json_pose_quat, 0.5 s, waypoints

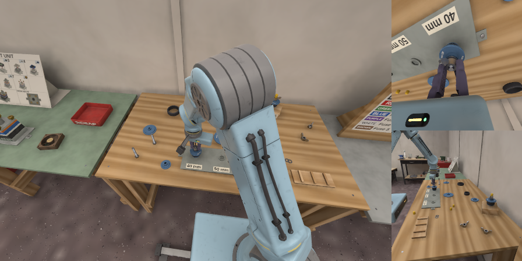R 423 253 78, 0 0 -100, 17 98 0, 19. Base. Camera 17 194 653, 65 8 -76, 12 -99 0
{"arm": {"position": [0.423, 0.253, 0.078], "rotation": [0.002, -0.087, -0.996, 0.000], "gripper": 0.019}, "base": [0.000, 0.000, 0.000]}

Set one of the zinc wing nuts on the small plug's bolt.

{"arm": {"position": [0.423, 0.253, 0.076], "rotation": [0.002, -0.085, -0.996, 0.000], "gripper": 0.032}}
